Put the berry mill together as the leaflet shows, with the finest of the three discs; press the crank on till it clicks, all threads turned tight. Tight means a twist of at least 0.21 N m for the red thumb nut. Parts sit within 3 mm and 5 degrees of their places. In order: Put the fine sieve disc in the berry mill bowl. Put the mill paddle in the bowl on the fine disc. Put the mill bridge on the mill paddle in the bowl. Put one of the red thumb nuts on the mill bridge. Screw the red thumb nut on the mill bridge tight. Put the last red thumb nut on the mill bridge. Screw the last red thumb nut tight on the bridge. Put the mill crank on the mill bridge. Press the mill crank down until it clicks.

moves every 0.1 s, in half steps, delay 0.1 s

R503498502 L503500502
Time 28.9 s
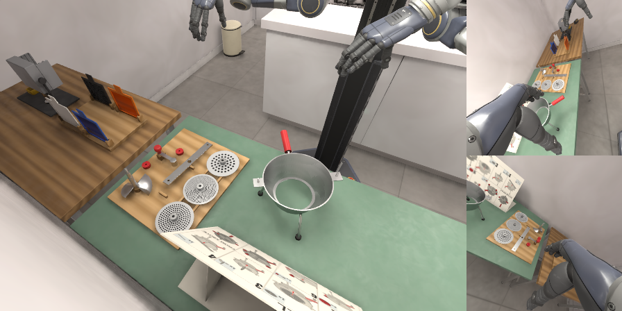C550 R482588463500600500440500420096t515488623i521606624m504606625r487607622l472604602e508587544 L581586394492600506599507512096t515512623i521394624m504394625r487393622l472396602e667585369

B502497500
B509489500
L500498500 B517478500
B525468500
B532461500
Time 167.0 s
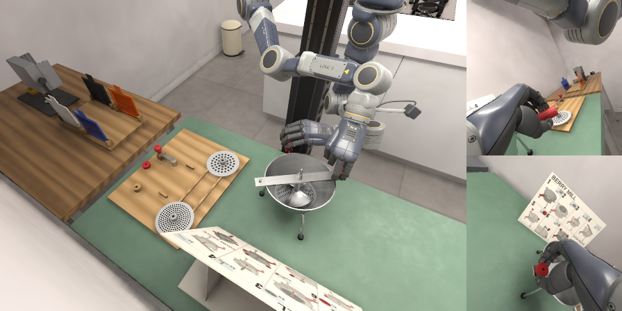C550 R570637352500600499450499414022t515529624i524566625m506567625r490541557l479541552e534605435 L540645391429566524570570512018t516469624i521437625m504437625r488438622l472439609e599657449

R498498503500494500500t500504499i500498499m500497499r500501500
R498498503501486498500t500499500i500501500m500501500r501499500l500499500
R498500503501456498500t500498500i500502500m500502500
R500500504500422500500t500497500i500503500m500503500
R500498504500404500500t499497500i500503500m500503500 Lt500489497l501502500
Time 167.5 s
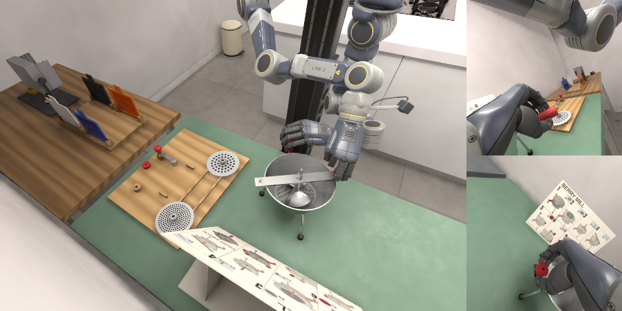C550 R570638352500600500471500404026t516527625i524568625m506568626r491540557l478540551e530608435 L540645391429566524570570512018t516469624i521437625m504437625r488438622l472439609e599657449

R501498503500400500500
R501498503500398500500t500498500r500500501l500500501
R501498503500400500500t500499500i500499500r500499502l500500503
R499498502499408497500i500499500r499501505l501499503
R499496502499420497500m500499500r499500504l501499506
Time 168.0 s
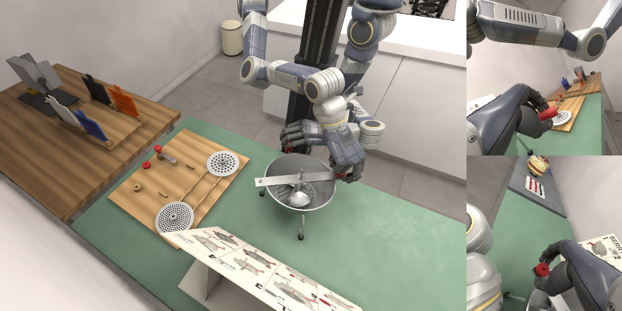C550 R570638352500600500566500425031t515524625i524570625m507571626r491540559l478540554e518611435 L540645391429566524570570512018t516469624i521437625m504437625r488438622l473439610e599657449

R501498503498448499500r500499504
R502498504r500499503
Rl500500502
R498498503500500500500r500500502
Rl500500501
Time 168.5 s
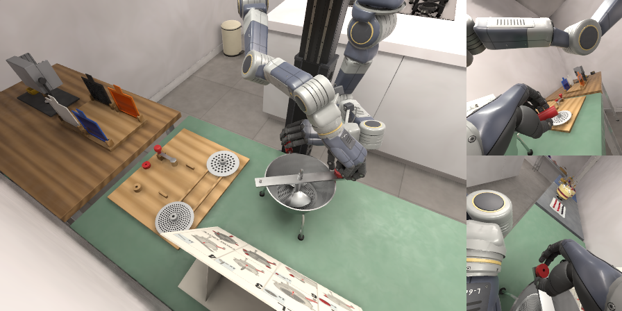C550 R570637352500600500582500442031t515524625i524570625m506570626r490539564l479539559e519607433 L541645391429566524570570512018t516469624i521437625m504437625r488438622l473439610e599657449

Rr500500502
Rt500503500i500498500m500497500r500501502
R501498503500502500500t500505500i500495500m500494500
R501498503500506500500
R500498504500508500500t499505500i500495500m500497500
R498498503500508500500t499500500i500495500m500500499
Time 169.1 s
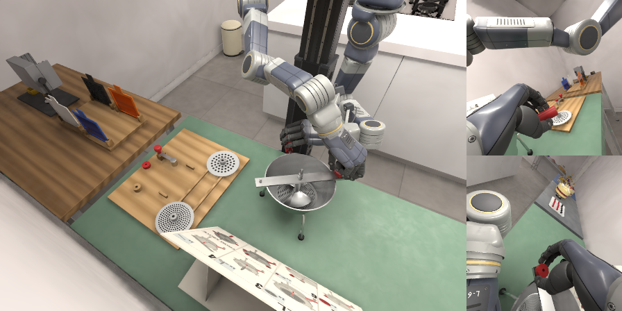C550 R570637352500600500580500440024t515527625i524565625m507566626r490540566l479539559e519607433 L540645391429566524570570512018t516469624i521437625m504437625r488438622l473439610e599657449

R498500503500506500500i500497500
R498500503500508500500t501506498i499498499m500495498r500500499
R498500503500536500500t501511497i499497499m499492498r500500497l500500498e487518506
R498500503499572502500l501500497
R498500503499590502500i499496499r500500497
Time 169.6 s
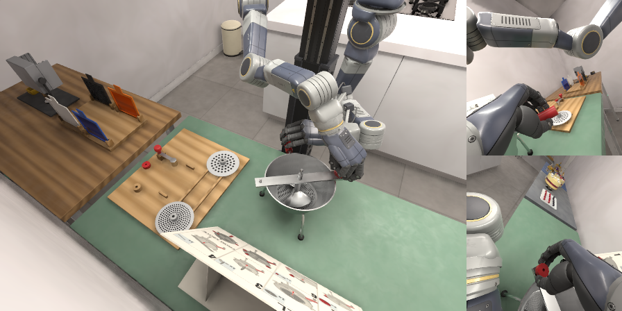C550 R570638352500600500565500424022t515529624i524564626m506566626r490540565l479539558e517610434 L541645391429566524570570512018t516469624i521437625m504437625r488438622l473439610e599657449

R500500504500596500500t501510498i499495499r500500497l501501497
R500498504501600498500t501511497i499494498m500492497
R498498503500600500500t501512497i499493498m500491497r500500497l500500498
R498498503500592500500r500500497l500500498 Ll499502499
R498498503500580500500l500500498
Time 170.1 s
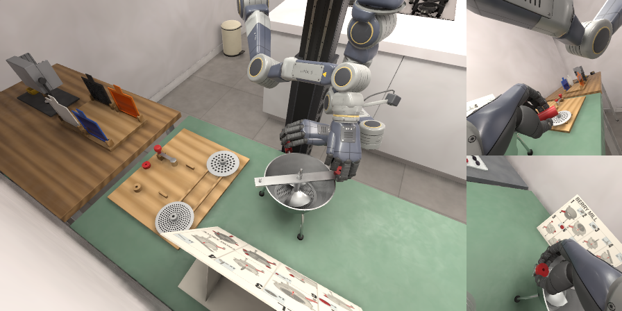C550 R570638352500600500480500402021t516529624i524564625m506566626r491540561l479540555e524611436 L540645391429566524570570512018t516469624i521437625m504437625r488437622l473439610e599657449

R498498503500554500500r500501497l500501498
R499498506502524501500l500501498
hold
Rr499501499l500501499
R500498504500500500500
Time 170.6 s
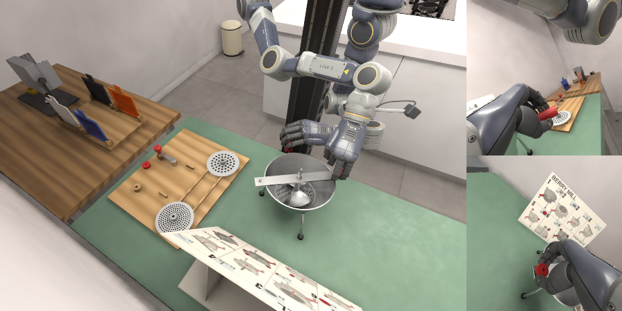C550 R570637352500600499450499413021t516529624i524564625m506566626r491541557l479541552e534605435 L540645391429566525570570512018t516469624i521437625m504437625r488438622l472439609e599657450

hold
Rt499512497r500501499
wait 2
R498498503501494498500t500506499i499497499m500496499
R497500505503482499500t501500500i500501500m500500501
R497500505502448501500t500499500i500502500m500502500r500499500
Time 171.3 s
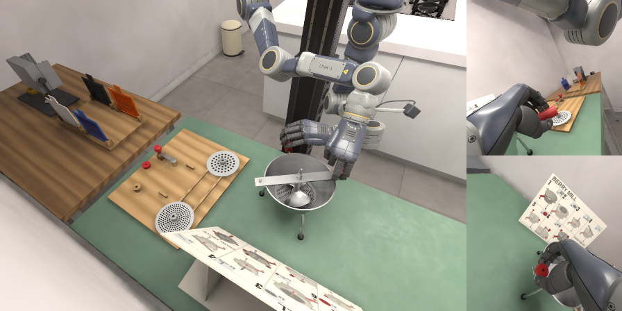C550 R570637352500600499453499412022t516528625i524564625m506566626r490542556l478542551e534605435 L540645391429566525570570512018t516469624i521437625m504437625r488438622l472439609e599657450

R500500504502416501500t499497500i500502500m500503500
R498500503503400499500t498496500i500503500m500504500
R498498503501398498500t499496500i500503500m500504500
R501498503499398497500
R502498504499400497500
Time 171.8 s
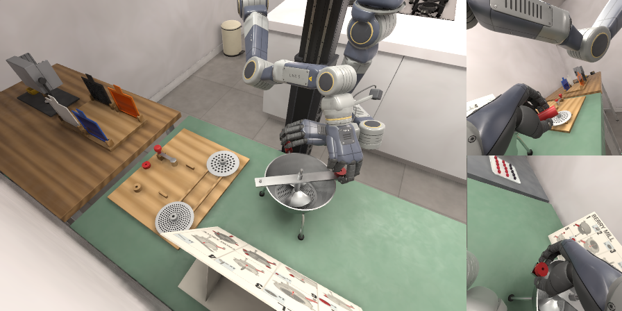C550 R570638352499600500530501405031t516524625i524569626m506571626r490541556l478542551e520614436 L540645391429566524570570512018t516469624i521437625m504437625r488438622l472439609e599657449

R502496501499408497500i500501500m500500499r500500503l500500502
R500494500499422497500r500499504l500499503
R501496503498454499500t499500500i499500500m500499500r500499507l501497504
Rm500499500l501498505 Lt499489497m500504498r500503499l501502500
R500498504r500500504l500500503
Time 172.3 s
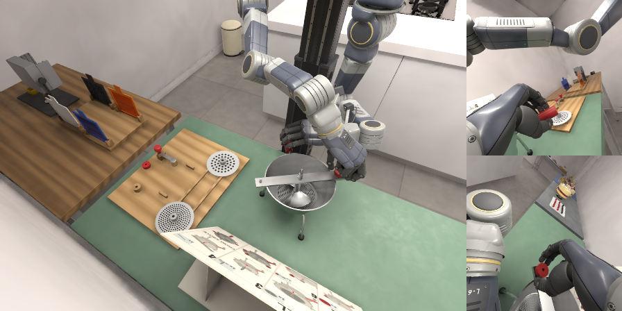C550 R570638352500600500582500442033t515523625i524570626m506571626r490540562l479540555e519607433 L540645391429566524570570512018t516469624i521437625m504437625r488438622l472439609e599657449

Rr500500502l500500503
Rt500505500i500495500m500495500r500500502l500500503
R499498502500502500500t500506500i500494500
R501498503500506500500t500506500i500494500m500495500
R500498504500508500500t500506500i500499500m500500499
R498500503500508500500t500504499i500497499m500497499
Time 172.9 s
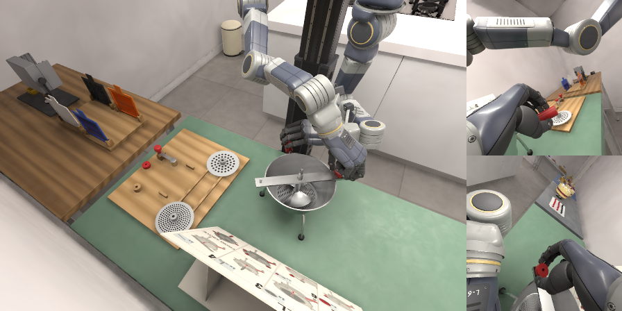C550 R570637352500600500580500441025t515527625i524566626m506567626r490540566l479539560e519607433 L540645391429566524570570512017t515469624i521437625m504437625r487438622l473439609e599657449

R498500503500506500500t501508497i499495498m500495498r500500499l500500498
R498500503500512500500t502512496i499492497m500491497r500500497
R498500503500544500500t502513496i499492498l501500497
R498498503500576500500r500500497
R500498504500592500500r500500497l501501497e502520508
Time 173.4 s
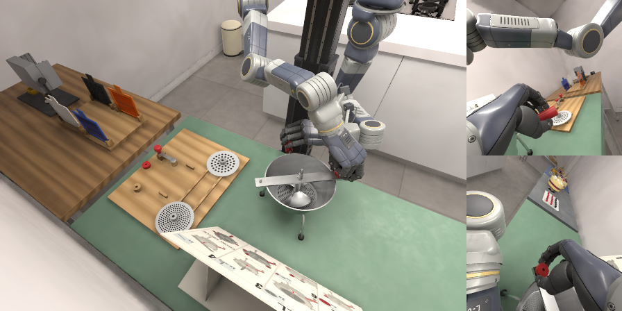C550 R570638352500600500568500427022t515529624i524565625m507567625r490540563l479539558e518611435 L540645391429566524570570512017t515469624i521437625m504437625r487438622l473439609e599657449

R500498504500598500500
R500498504500600500500r500500497l500500498
R501498503500598500500r500500497l500500498
R499498502500590500500
R498498503500576500500
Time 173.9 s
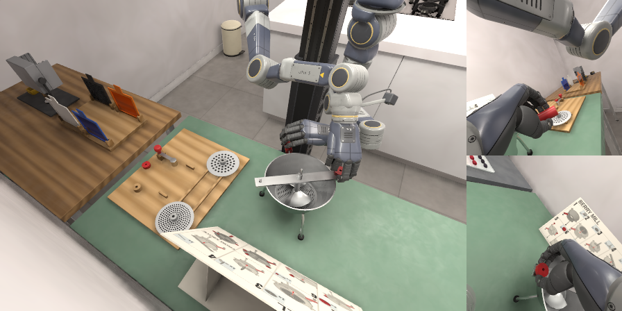C550 R570638352500600500485500401022t515529624i524565626m507567625r490540559l479540554e525611435 L540645391429566524570570512018t515469624i521437625m504437625r487438622l473439609e599657449

R499498506500548500500r500501498l500501498
hold
hold
Rr499501499l500501499
R498498503t501510497i499494498m499494498
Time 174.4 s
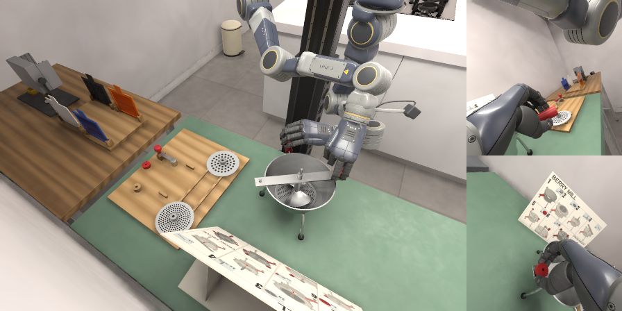C550 R570638352500600500450500413022t516529624i524565626m507567625r491541557l479541552e534605435 L540645391429566525570570512018t515469624i521437625m504437625r487438622l473439609e599657449

R498498503500494500500t500504499i499498499m500498499r500501500
R500498504500484500500t500499500i500501500m500501500r501499501l500499501
R500498504500452500500t500498500i500502500m500502500 Lt500489497m500503499l499502499
R498500503501418498500t499497500i500503500m500503500
R498500503501402498500t499497500i500503500m500503500e430536506
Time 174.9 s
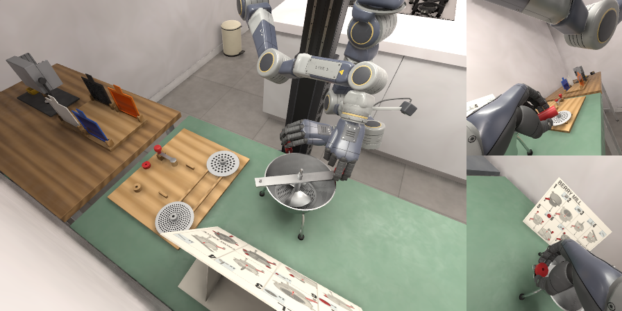C550 R570638352499600500465499406025t516528624i524567626m507568625r491541557l478541552e530609435 L540645391429566524570570512018t515469624i521437625m504437625r487438622l472439609e599657449

R501498503500400500500m500502500
R501496503500400500500
R501498503501400498500
R502498501499408497500t500499500i500501500r499499502l500500502
R502496501499422497500i499501500r499501505
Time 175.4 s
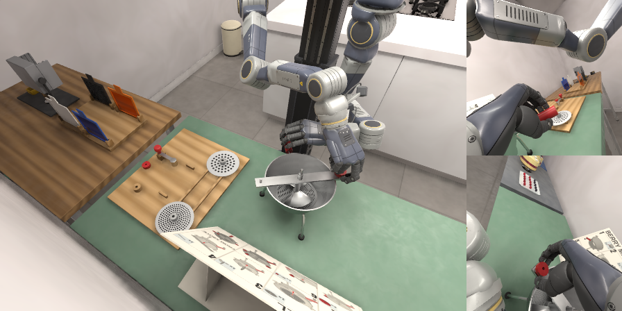C550 R570638352499600501554501416030t516525624i525570626m507571625r491540557l478541552e518612435 L540645391429566524570570512018t515469624i521437625m504437625r487438622l472439609e599657449

R501496503499452497500r499500505l501499505
R500496504498482499500t499499500r500500504
Rm500499500r500499503l500500503
Rr500500502l500500502
Rt500503500i500496500m500496500r500500503l500499502
